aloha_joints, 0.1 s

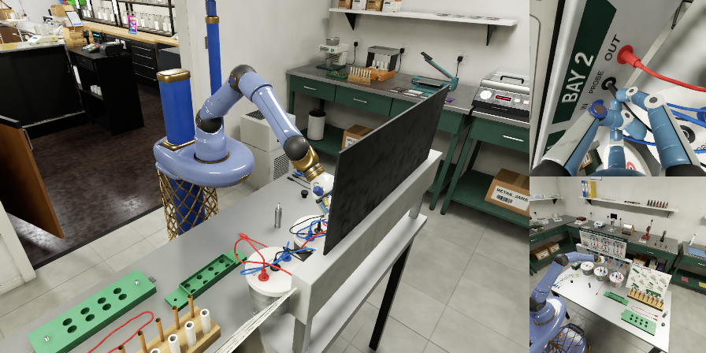R joints 9 43 -5 78 55 14 121, 793 -113 210, 78 0 -63, -63 2 -78, 14, tips 0 28 101, 8 1 144, -8 2 144. Torso joints 580. Base. Camera 1103 -832 794, -56 65 -51, 75 66 2
[0.150, 0.746, -0.091, 1.366, 0.968, 0.252, 2.117, 0.10, 0.000, 0.028, 0.101, 0.008, 0.001, 0.144, -0.008, 0.002, 0.144, 0.580, 0.000, 0.000, 0.000]

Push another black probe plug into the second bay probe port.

[0.410, 0.770, 0.307, 1.425, 1.060, 0.035, 1.817, 0.00, 0.000, 0.028, 0.101, -0.002, -0.003, 0.138, 0.002, -0.002, 0.138, 0.580, 0.000, 0.000, 0.000]
